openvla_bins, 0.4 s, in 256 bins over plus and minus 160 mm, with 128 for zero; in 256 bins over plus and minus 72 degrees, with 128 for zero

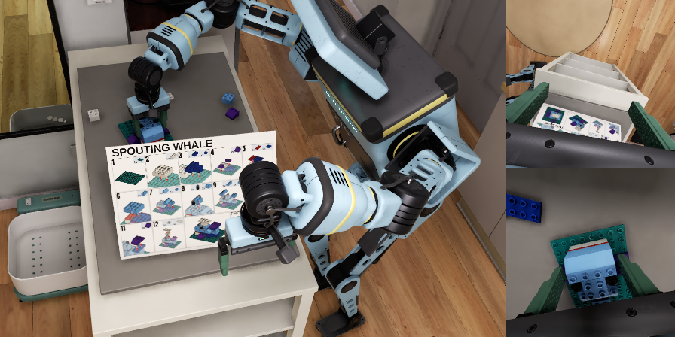R -303 -121 1716, -6 66 75, -86 34 -37, 72. L 4 173 1079, -6 67 74, -95 19 -25, 110. Base. Camera 1296, 6 -67 -74

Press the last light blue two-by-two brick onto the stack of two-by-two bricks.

149 97 121 128 135 136 103 128 128 128 128 128 128 255 128 128 128
